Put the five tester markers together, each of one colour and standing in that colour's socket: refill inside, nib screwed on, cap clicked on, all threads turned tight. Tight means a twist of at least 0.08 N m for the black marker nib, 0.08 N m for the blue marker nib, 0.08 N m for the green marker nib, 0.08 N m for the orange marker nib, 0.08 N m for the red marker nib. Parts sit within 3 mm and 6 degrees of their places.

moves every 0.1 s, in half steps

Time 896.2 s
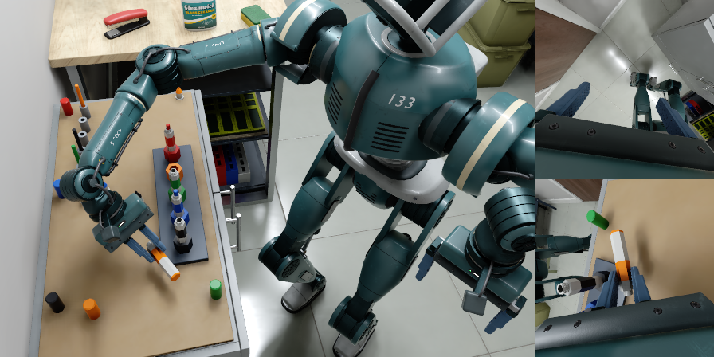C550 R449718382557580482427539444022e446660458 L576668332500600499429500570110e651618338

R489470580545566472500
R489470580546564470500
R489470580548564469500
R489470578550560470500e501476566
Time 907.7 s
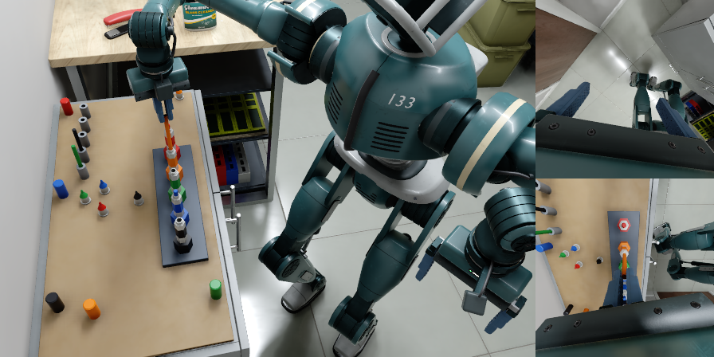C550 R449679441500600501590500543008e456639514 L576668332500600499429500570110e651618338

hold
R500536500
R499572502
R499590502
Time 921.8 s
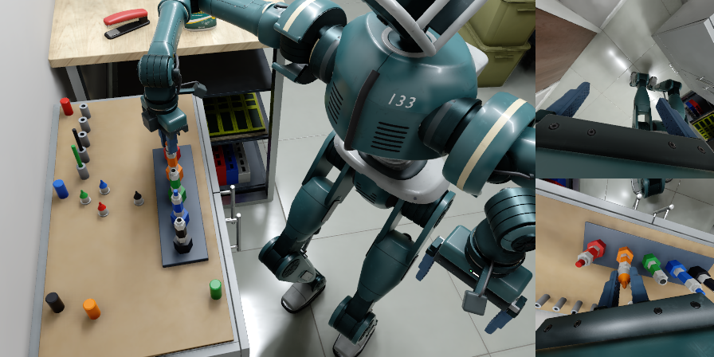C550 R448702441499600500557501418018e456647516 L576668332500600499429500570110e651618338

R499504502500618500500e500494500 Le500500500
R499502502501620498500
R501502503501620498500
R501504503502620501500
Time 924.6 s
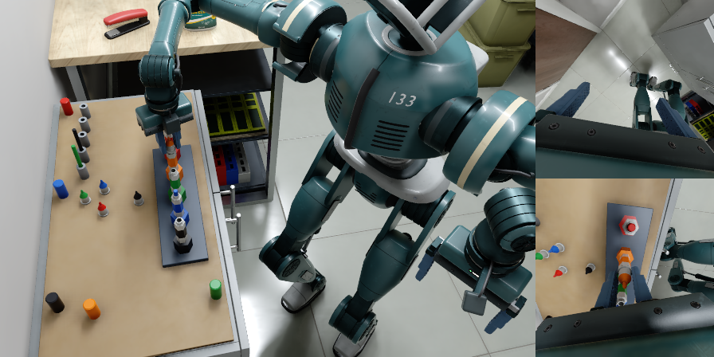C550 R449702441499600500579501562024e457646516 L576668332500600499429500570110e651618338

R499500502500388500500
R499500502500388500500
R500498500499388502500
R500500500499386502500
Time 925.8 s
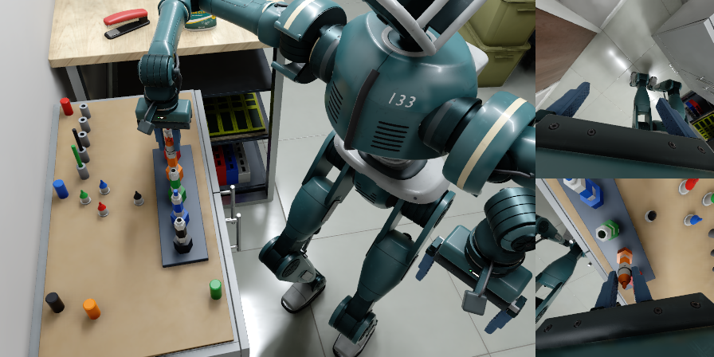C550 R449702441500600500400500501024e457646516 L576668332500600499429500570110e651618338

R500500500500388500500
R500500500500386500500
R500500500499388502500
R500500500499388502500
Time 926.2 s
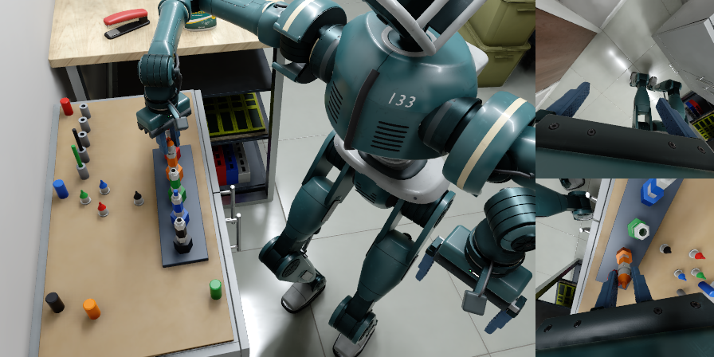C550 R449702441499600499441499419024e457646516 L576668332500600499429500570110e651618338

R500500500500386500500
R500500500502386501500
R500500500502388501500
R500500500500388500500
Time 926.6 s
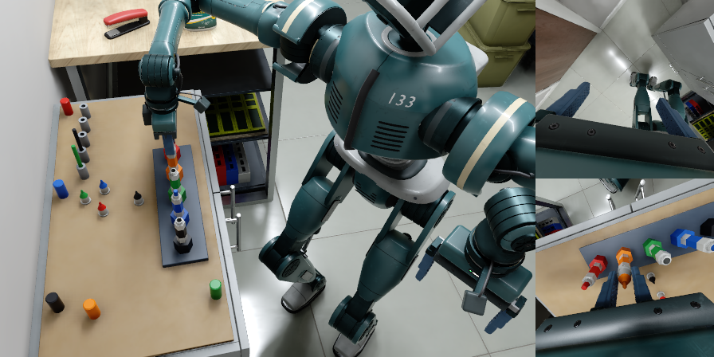C550 R449702441499600500514500401024e457647516 L576668332500600499429500570110e651618338

R500500500500388500500e500492500 Le499500502
R500500500500388500500
R500498500500396500500
R501502503502436501500
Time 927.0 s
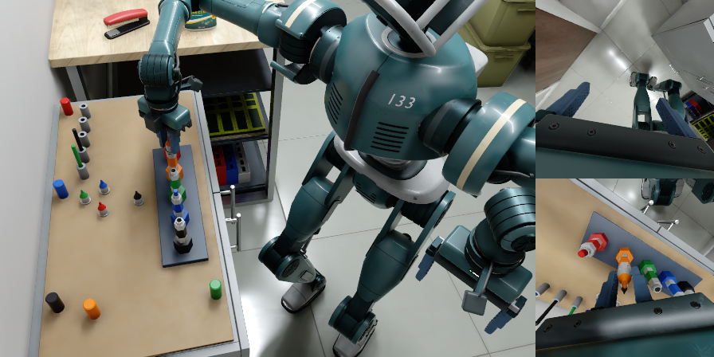C550 R449702441500600500588500452024e457646516 L576668332500600499429500570110e651618339

R500500500500478500500
hold
R500500500500500500500
R500502500500504500490
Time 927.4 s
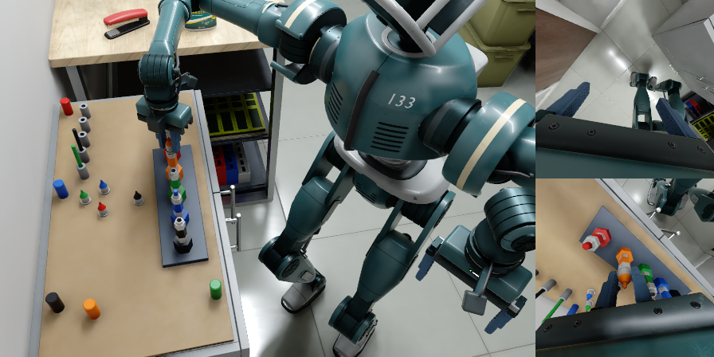C550 R449702441500600500592500461024e457646516 L576668332500600499429500570110e651618339

R500502500500518500500
R500502500500536500500
R500502500500570500500
R500502500500602500500
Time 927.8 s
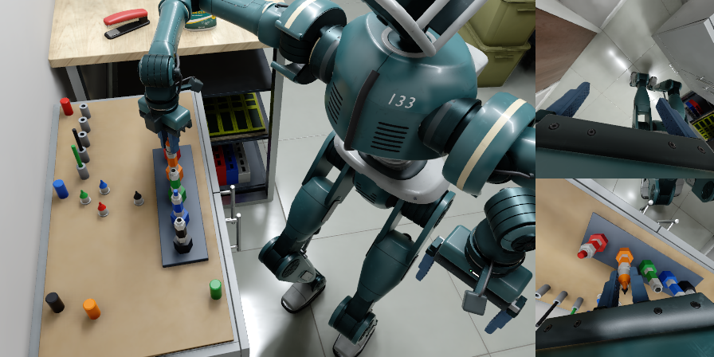C550 R449702441499600500576500435018e457646516 L576668332500600499429500570110e651618339

R500502500500616500494
R500502500500620500500
R500502500500620500500
R500500500498618499500
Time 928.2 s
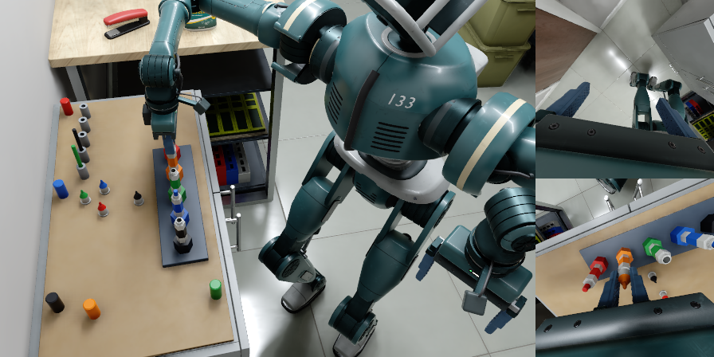C550 R449702441499600500498500400018e457647516 L576668332500600499429500570110e651618339

R500500500498618499500
R500500500500618500500
R498500499500620500500e500494500
R498500499498620499500 Le499504497
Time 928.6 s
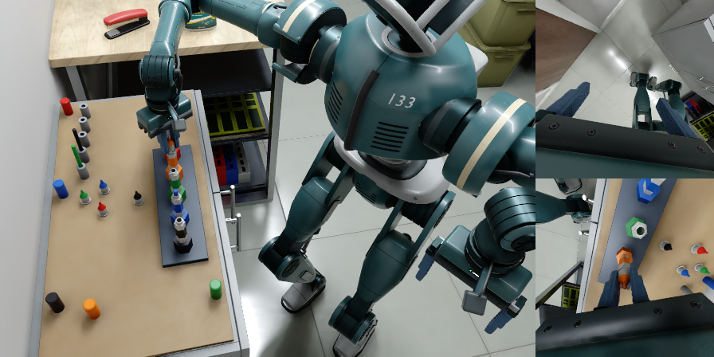C550 R449703441499600500421499439018e457646516 L576668332500600499429500570110e651617339

R500500500498618499500
R500500500500618500500e500496500 Le500504500
R500500500500618500500
R498500499500618500500
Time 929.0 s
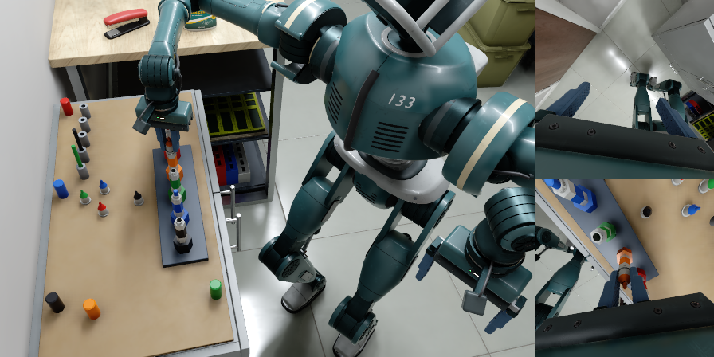C550 R449703441500600500401499514018e457646516 L576668332500600499429500570110e651618338

R500500500500618500500
R500500500499618502500
R500500500499618502500
R498500499500620500500
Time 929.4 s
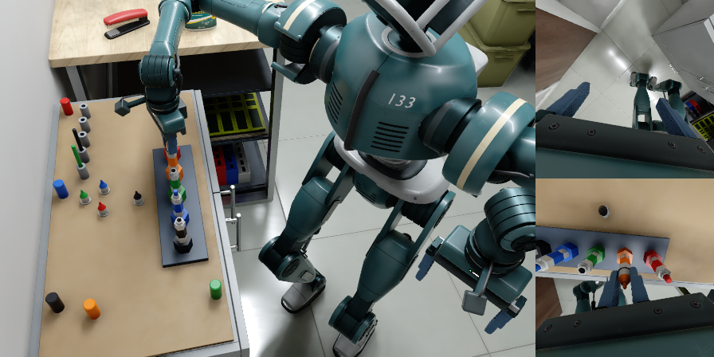C550 R449703441499600500459500591018e457646516 L576668332500600499429500570110e651618338

R498500499500618500500
R498500499499618502500
R500500500499618502500
R500500500500618500500
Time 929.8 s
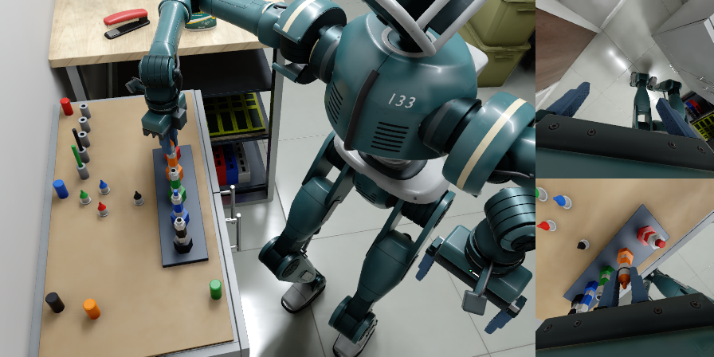C550 R449703441499600500545500589018e457647516 L576668332500600499429500570110e651618338

R500500500500620500500e500492500 Le502500501
R500500500500612500500
R500498500500568500500
R498500499500524500500
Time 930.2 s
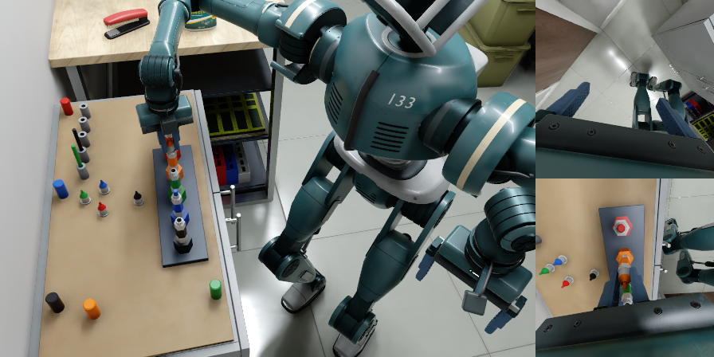C550 R449703441499600500594501535018e457646516 L576668332500600499429500570110e651618338

hold
R500500500
R500500500499492502510
R500500500499452502506
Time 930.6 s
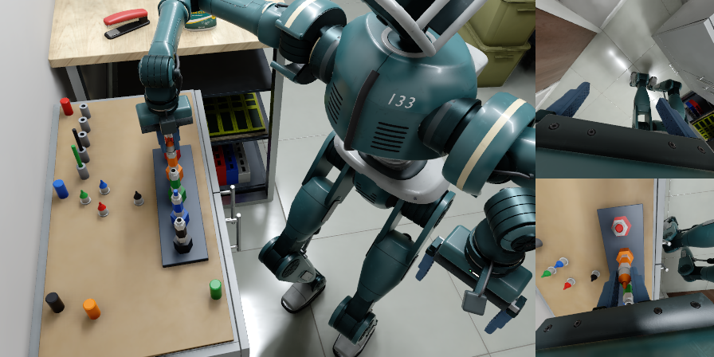C550 R449703441499600500594501535024e457646516 L576668332500600499429500570110e651618338

R500500500500410500500
R500500500500392500500
R500500500500390500500
R500500500500388500500
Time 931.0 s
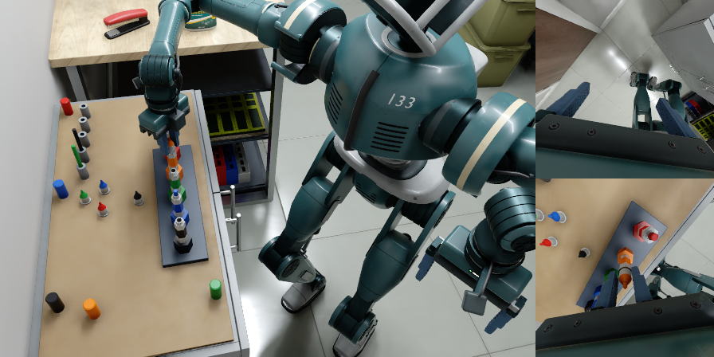C550 R449703441499600500544501590024e457646516 L576668332500600499429500570110e651618338

R500502500500388500500
R500500500500388500500
R500500500500390500500
R500500500500388500500
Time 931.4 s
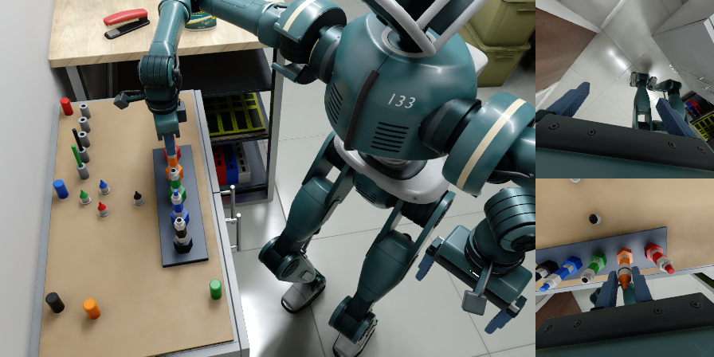C550 R449703441500600500462500593024e457647516 L576668332500600499429500570110e651618338

R500500500499388502500
R500500500499388502500e502494501
R500500500500388500500
R500500500500388500500
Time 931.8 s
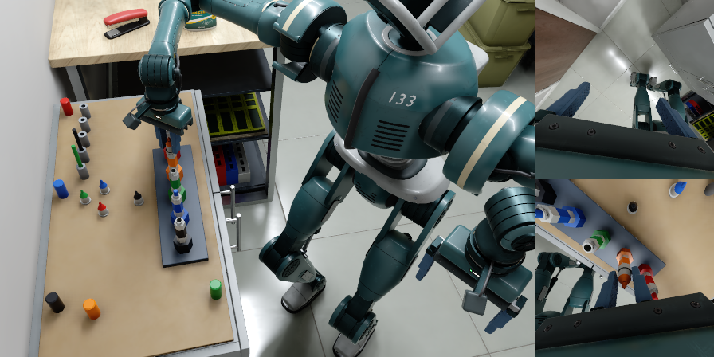C550 R449703441500600500405500533024e457646516 L576668332500600499429500570110e651617338

R500500500500388500500
R500500500500388500500
R500500500500388500500
R500500500499388502500
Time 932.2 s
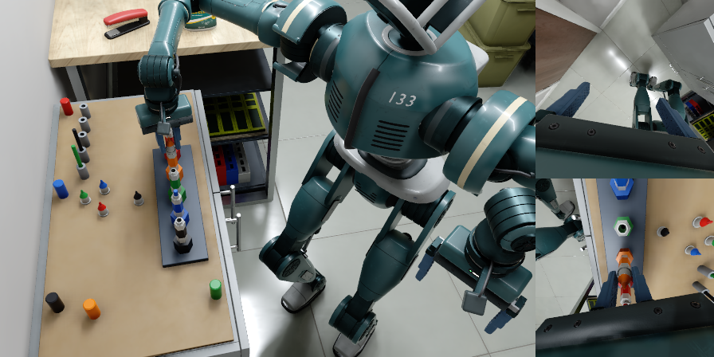C550 R449703441500600500413500450024e457646516 L576668332500600499429500570110e651618338

R500500500499390502500
R500500500502388501500
R500500500502388501500
R500500500500388500500
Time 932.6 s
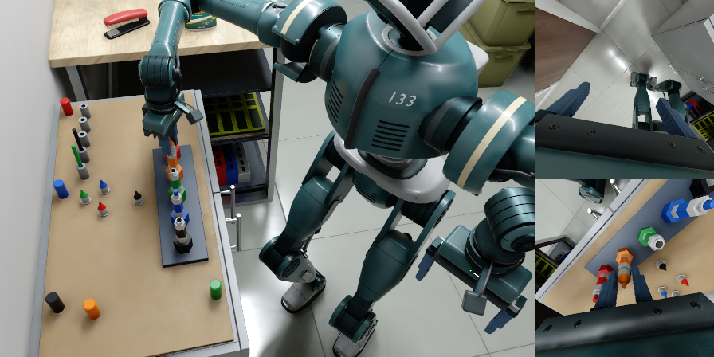C550 R449703441499600500480500402024e457647516 L576668332500600499429500570110e651618338

R500500500500388500500e502494501 Le499500502
R500500500500390500500
R500498500500398500500
R501500503500436500500
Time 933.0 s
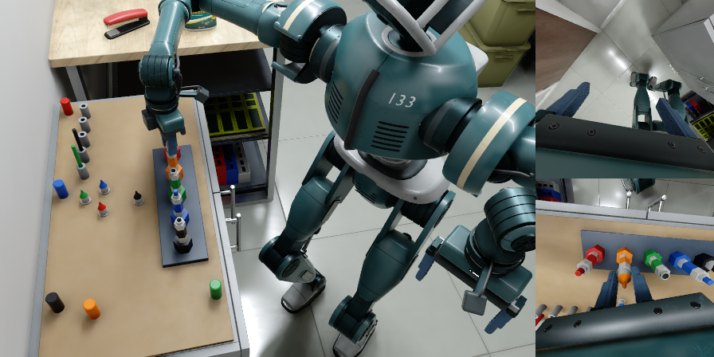C550 R449703441500600499558500419024e457646516 L576668332500600499429500570110e651618338

R499502502500478500500
hold
hold
R500500500500516500490
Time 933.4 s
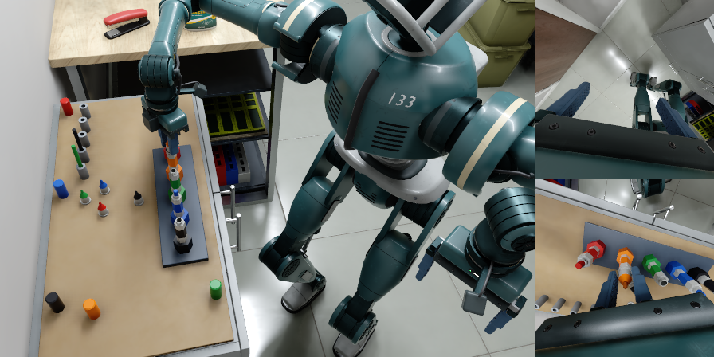C550 R449703441500600499566500425024e457646516 L576668332500600499429500570110e651618338

R500500500500538500500
R500502500500572500500
R500502500500602500500
R500500500500616500500
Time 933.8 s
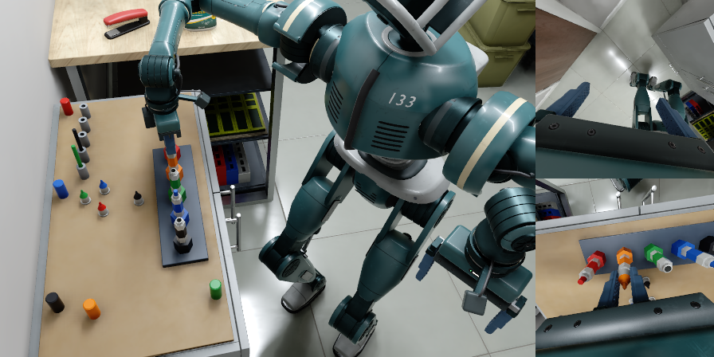C550 R449703441499600500521500402018e457647516 L576668332500600499429500570110e651618338

R500500500500620500494
R500500500500620500500
R500500500500620500500
R498500499498620499500e500494500 Le499500502
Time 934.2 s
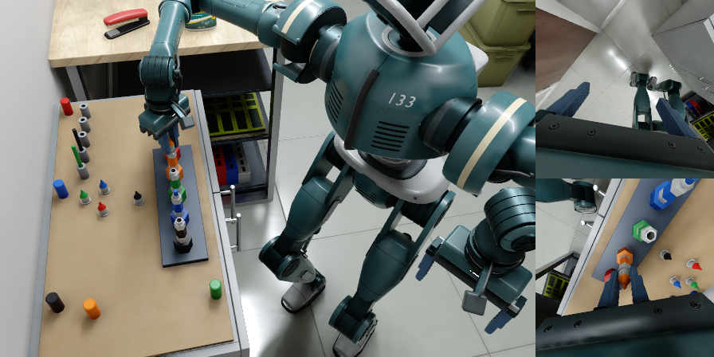C550 R449703441499600500436500423018e457647516 L576668332500600499429500570110e651618338

R498500499498616499500
R500500500500616500500
R500500500500612500500
R500500500499586502500
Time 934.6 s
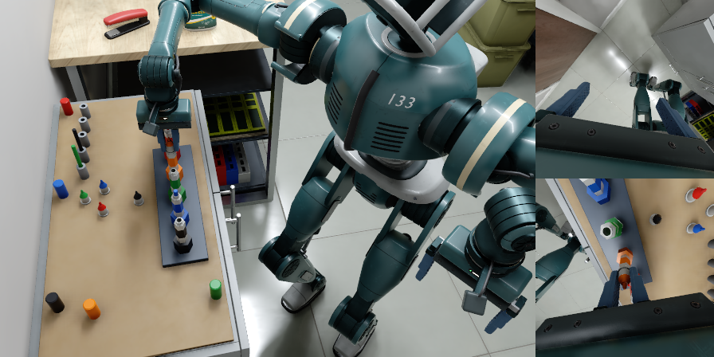C550 R449703441500600500400500500018e457646516 L576668332500600499429500570110e651618339

R500500500499556502500
R498500499500544500500
R498500499500540500500
R498500499499538502500
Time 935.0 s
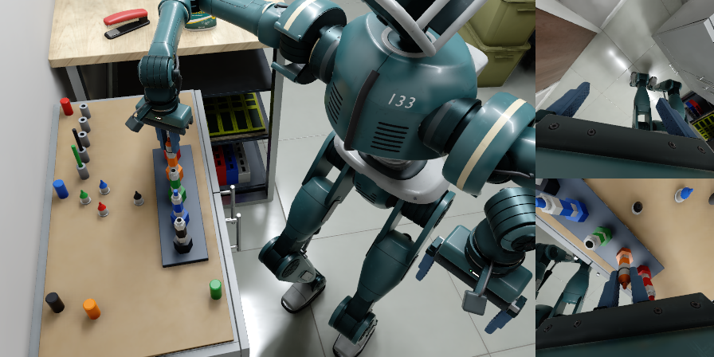C550 R449703441500600500407500537018e457647516 L576668332500600499429500570110e651618339

R500500500499544502500
R500500500500572500500
R498500499500602500500
R498500499500614500500
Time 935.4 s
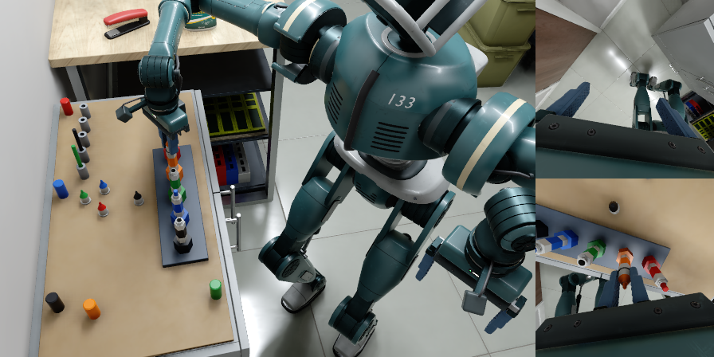C550 R449703441500600500440500580018e457647516 L576668332500600499429500570110e651618339

R500500500500616500500
R500500500499618502500e502494501
R500500500499620502500 Le499504497
R498500499500618500500
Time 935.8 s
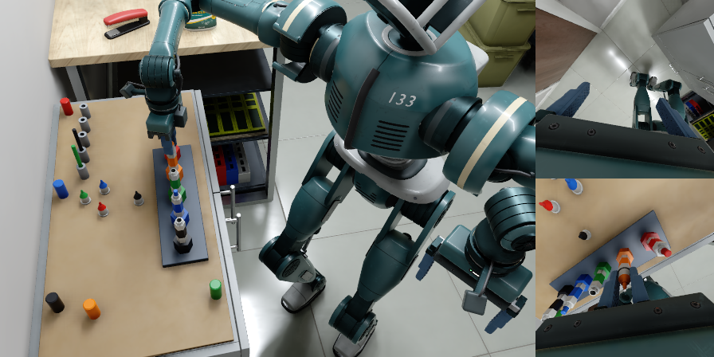C550 R449703441499600500525501597018e457647516 L576668332500600499429500570110e651618338

R498500499500618500500e500496500 Le502504501
R500500500500618500500
R500498500500610500500
R500500500500568500500
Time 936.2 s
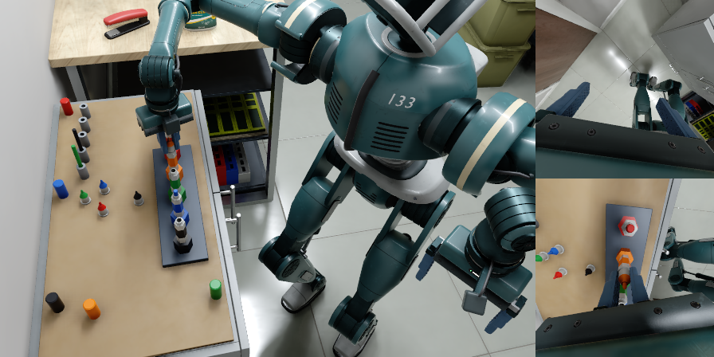C550 R449703441500600500590500544018e457646516 L576668332500600499429500570110e651618338

R500500500500524500500
hold
hold
R500500500500454500510
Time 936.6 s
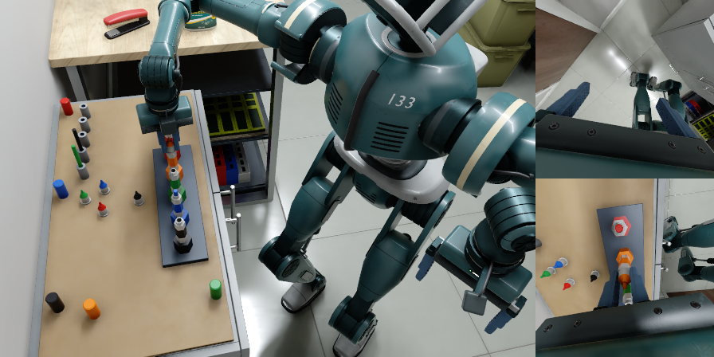C550 R449703441500600500594500534018e457646516 L576668332500600499429500570110e651618338

R500500500499406502506
R500500500499390502500
R500500500500388500500
R500500500500388500500
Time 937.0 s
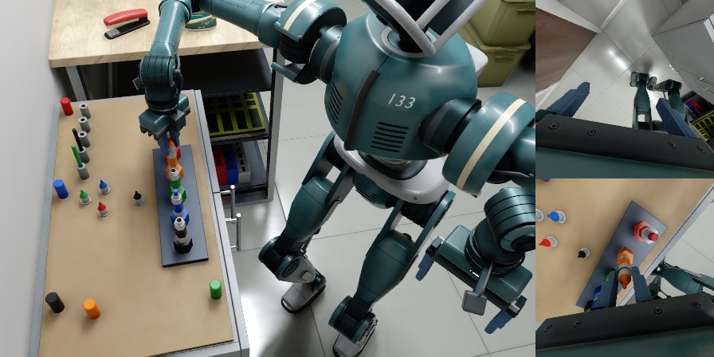C550 R449703441499600499544501590024e457647516 L576668332500600499429500570110e651618338

R500500500502388501500
R500500500502388501500
R500500500500388500500
R500500500500388500500e500496504
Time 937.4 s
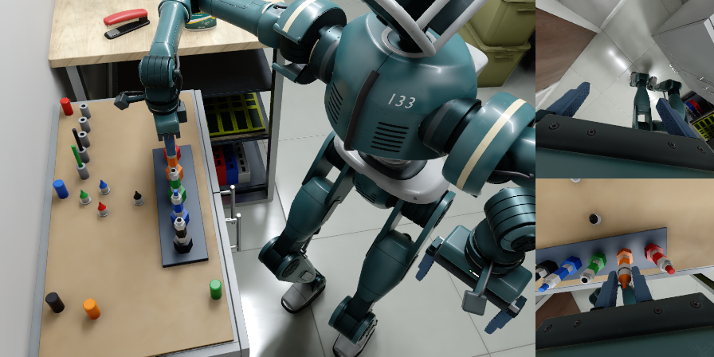C550 R449703441499600500462500592024e457647516 L576668332500600499429500570110e651618338

R500500500500390500500
R500500500500388500500
R500500500500388500500
R500500500500388500500
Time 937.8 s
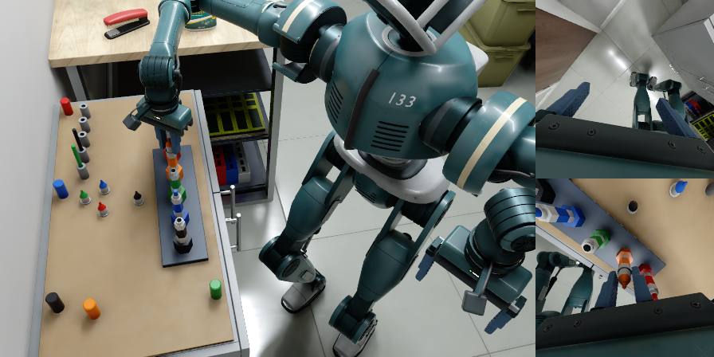C550 R449703441499600500405500533024e457647516 L576668332500600499429500570110e651618338

R500500500500388500500
R500500500500390500500
R500500500500390500500
R500500500500388500500e500494500 Le499500502
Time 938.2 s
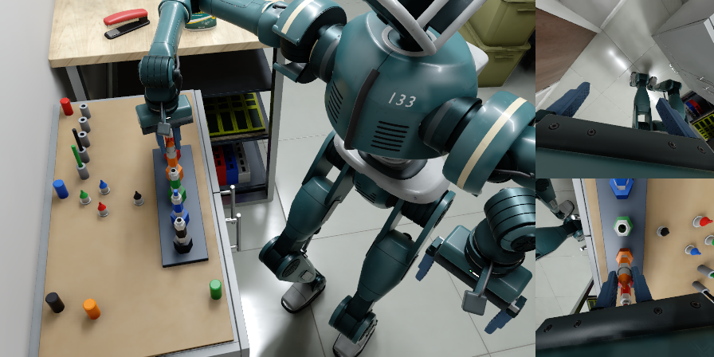C550 R449703441500600500413500451024e457647516 L576668332500600499429500570110e651618338

R500500500500388500500
R498498499499390502500
R500500500500388500500
R500500500500388500500
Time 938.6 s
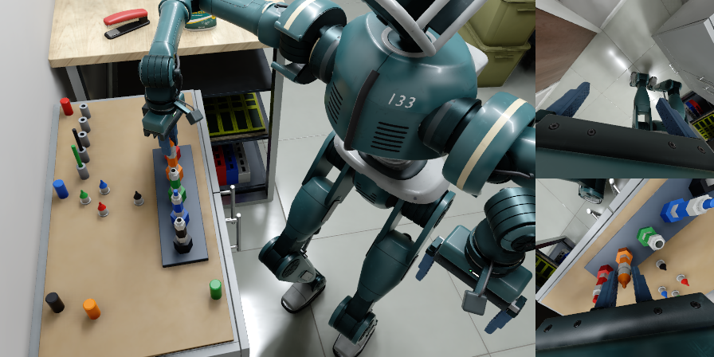C550 R449703441499600500480499402024e457646516 L576668332500600499429500570110e651618338

R500500500500388500500
R500500500502388501500
R500500500502396501500
R500500500500436500500
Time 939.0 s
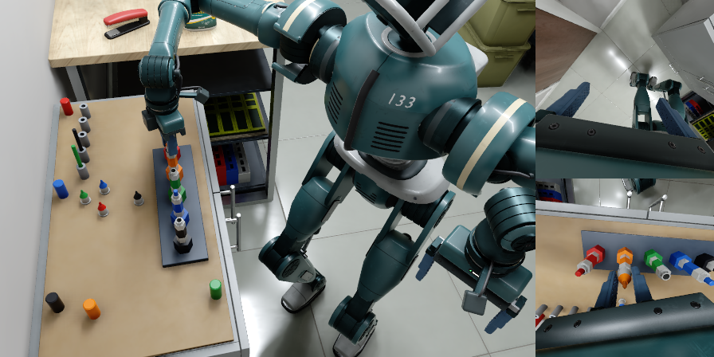C550 R449703441499600500558500419024e457647516 L576668332500600499429500570110e651618338

R500500500500478500500
hold
R500500500500500500500
hold
R500500500500502500489
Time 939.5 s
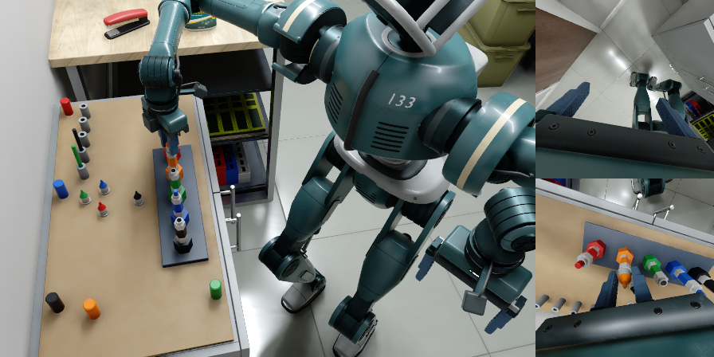C550 R449703441499600500566500425024e457647516 L576668332500600499429500570110e651618338

R500502500500516500500
R500502500500538500500
R500502500500570500500
R500504500498598499500
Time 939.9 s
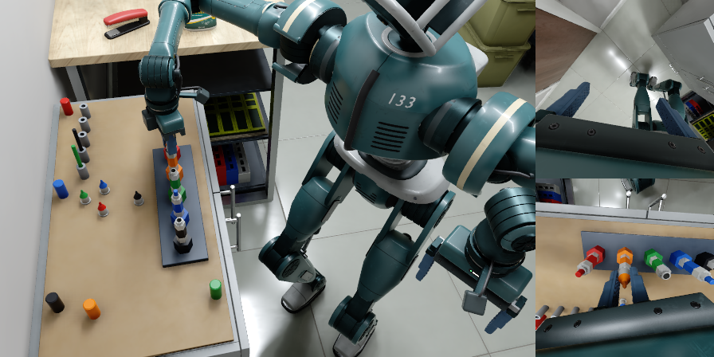C550 R449703441499600500541500409018e457647516 L576668332500600499429500570110e651618338

R500502500498612499492e501494503 Le502500501
R500502500500612500500
R500502500500614500500
R500502500498614499500
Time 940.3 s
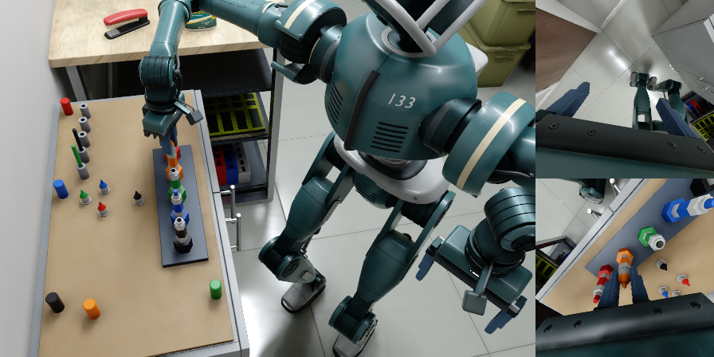C550 R449703441499600500459500409018e457646516 L576668332500600499429500570110e651618339

R500502500498614499500
R500502500500612500500
R498502499500614500500
R498502499498614499500
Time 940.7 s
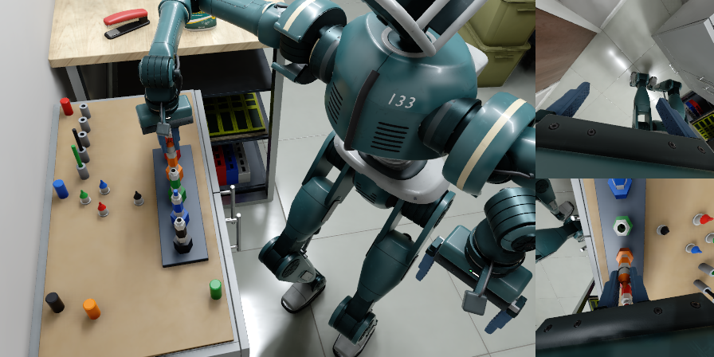C550 R449703441500600500404500472018e457647516 L576668332500600499429500570110e651618339

R500502500499614502500
R500502500499612502500
R498502499500614500500e500494500 Le500500500
R498502499498614499500
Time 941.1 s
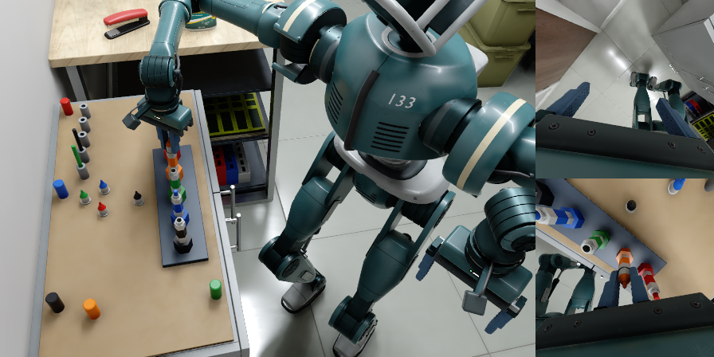C550 R449703441500600500416500555018e457646516 L576668332500600499429500570110e651618339

R498502499500614500500
R500502500500614500500
R500502500500616500500
R500502500500616500500
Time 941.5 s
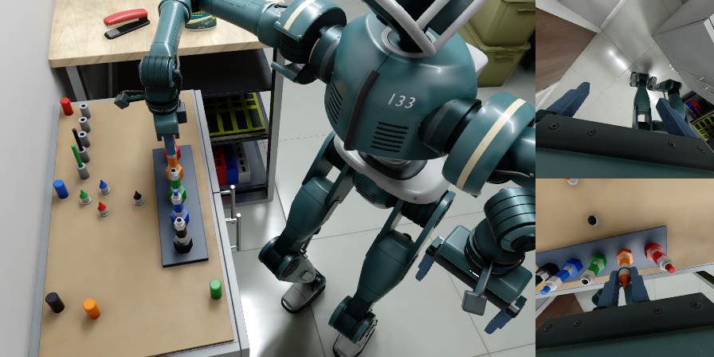C550 R449703441499600500486500599019e457646516 L576668332500600499429500570110e651618339

R500500500500616500500
R500500500498616499500
R500500500498616499500
R500500500500608500500
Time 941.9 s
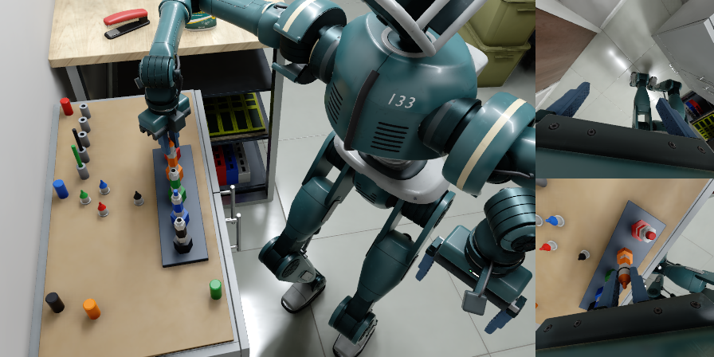C550 R449703441499600500566501575019e457647516 L576668332500600499429500570110e651618339

R498500499500568500500
R500500500500524500500
hold
hold
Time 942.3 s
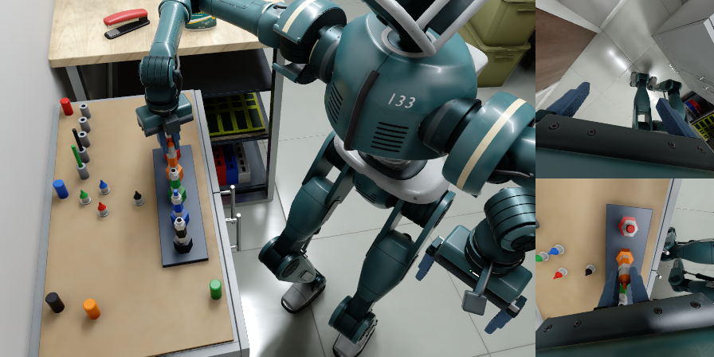C550 R449703441499600500585501552018e457647516 L576668332500600499429500570110e651618339

R500500500500502500514
hold
hold
hold
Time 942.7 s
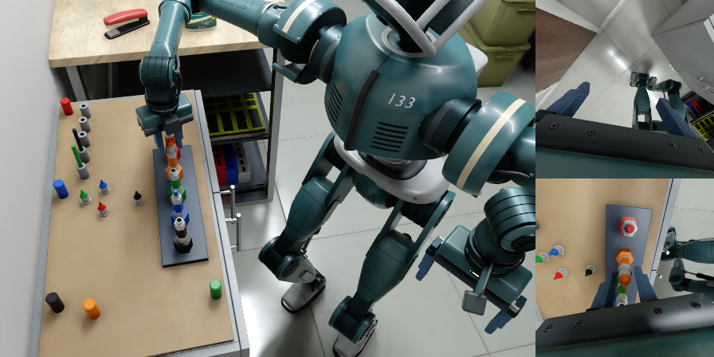C550 R449703441499600500586501551032e457647516 L576668332500600499429500570110e651618339

R500494500
R500466500
R498438499e500484500 Le500500500
R487432502
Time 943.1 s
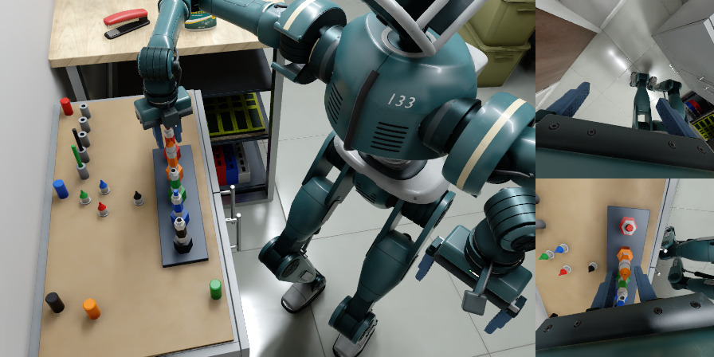C550 R449696441499600500586501551032e457645516 L576668332500600499429500570110e651618339

R472442505500502500500
R438474514500504500500
R404504523500504500500
R386520529501504498500
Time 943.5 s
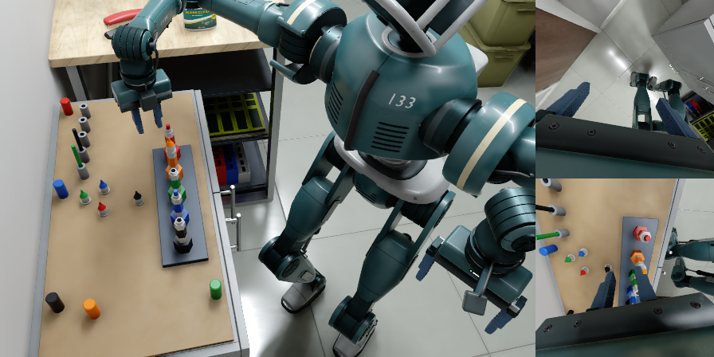C550 R436689444500600500587501549032e457644516 L576668332500600499429500570110e651618339

R380522528500506500500
R380522528
R377522529501504503500
R379522530501506503500
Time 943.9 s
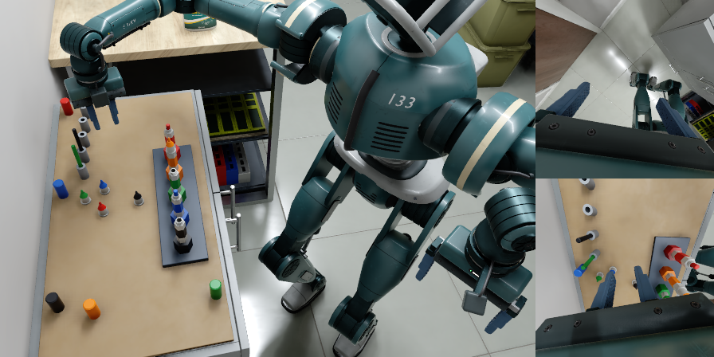C550 R409694450501600500589500546032e454645511 L576668332499600499429500570110e651618339

R385522529501506503500e474496447
R412528520e479496455
R446528512501502503500
R476520507
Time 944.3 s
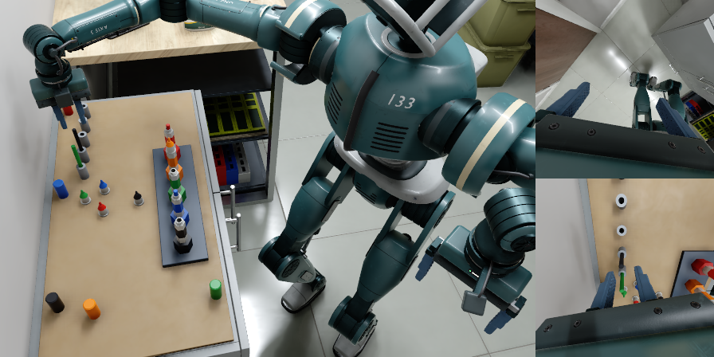C550 R390699455501600500590500543032e449645502 L575668332500600499429500570110e651618339

R492508502
hold
hold
R500522500500500500493
